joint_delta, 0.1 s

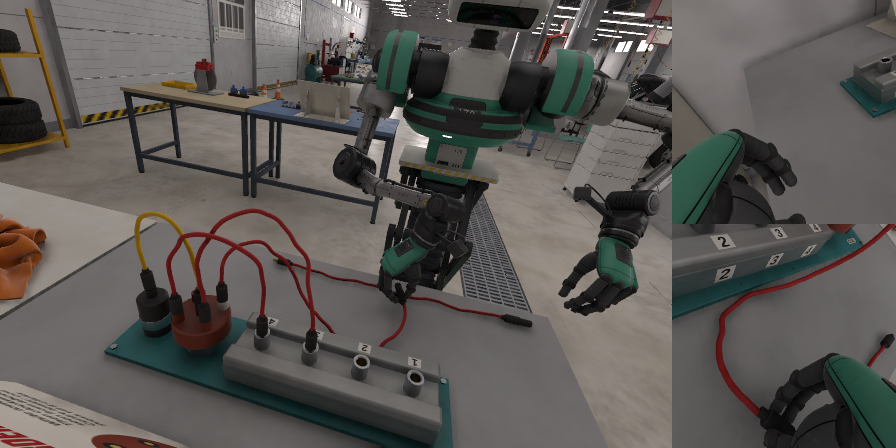R joints 28 11 -49 91 6 -110 111, 420 -54 48, -11 23 -97, 38 -89 -26, 12, tips 17 34 123, 24 62 125, 7 61 124, -11 43 55, -22 42 51. L joints 34 86 -62 125 41 -33 72, 410 260 143, 3 -33 -94, -100 -8 0, 25, tips 16 -27 124, 24 -67 125, 7 -66 125, -10 -40 66, -21 -39 59. Torso joints 360. Base. Camera 1018 -91 523, -85 -19 -48, -28 95 11

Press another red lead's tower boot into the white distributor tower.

R546400498359503476558488t504538479i497482492m498481490r500500500l500500500 L500501500501500501501499t500500500i501500500m500500500r500500500l500500499 B500500500
